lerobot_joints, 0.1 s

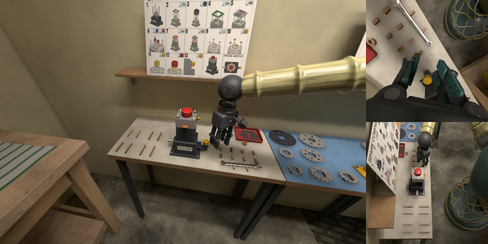R joints 136 44 56 124 -63 -73 38, 577 -144 110, 0 1 -100, -48 88 1, 42. Torso joints 444. Camera 138 1 510, 82 2 -57, 2 -100 0
{"j1.pos": 135.6, "j2.pos": 43.9, "j3.pos": 55.5, "j4.pos": 124.2, "j5.pos": -63.0, "j6.pos": -73.1, "j7.pos": 37.9, "grip.pos": 37, "t1.pos": 443.7}

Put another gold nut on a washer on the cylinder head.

{"j1.pos": 130.6, "j2.pos": 44.4, "j3.pos": 56.2, "j4.pos": 123.2, "j5.pos": -67.8, "j6.pos": -72.6, "j7.pos": 19.4, "grip.pos": 37, "t1.pos": 443.0}
